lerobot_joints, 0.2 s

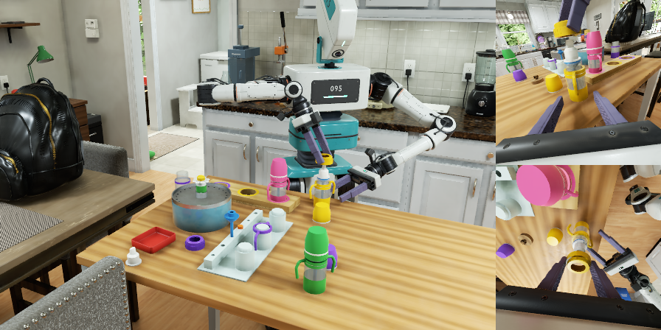R joints 100 64 -90 136 -95 67 -149, 403 -141 187, 36 35 -87, -70 72 0, 59. L joints 56 40 -101 111 -69 -7 -58, 386 -82 35, 27 -92 -28, -96 -28 0, 75. Torso joints 399. Base. Camera 1865 -760 715, -92 22 -33, 23 97 0
{"right_j1.pos": 100.1, "right_j2.pos": 63.8, "right_j3.pos": -89.8, "right_j4.pos": 136.0, "right_j5.pos": -95.0, "right_j6.pos": 67.2, "right_j7.pos": -149.3, "right_grip.pos": 46, "left_j1.pos": 55.6, "left_j2.pos": 40.3, "left_j3.pos": -101.3, "left_j4.pos": 110.5, "left_j5.pos": -69.1, "left_j6.pos": -6.8, "left_j7.pos": -57.7, "left_grip.pos": 59, "t1.pos": 399.0, "forward.pos": 0.0, "left.pos": 0.0, "turn_left.pos": 0.0}

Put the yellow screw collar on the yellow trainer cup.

{"right_j1.pos": 96.3, "right_j2.pos": 64.3, "right_j3.pos": -91.9, "right_j4.pos": 136.9, "right_j5.pos": -100.8, "right_j6.pos": 64.6, "right_j7.pos": -148.4, "right_grip.pos": 38, "left_j1.pos": 59.7, "left_j2.pos": 35.5, "left_j3.pos": -105.6, "left_j4.pos": 108.2, "left_j5.pos": -63.9, "left_j6.pos": -10.1, "left_j7.pos": -59.5, "left_grip.pos": 59, "t1.pos": 399.0, "forward.pos": 0.1, "left.pos": 0.0, "turn_left.pos": 0.0}
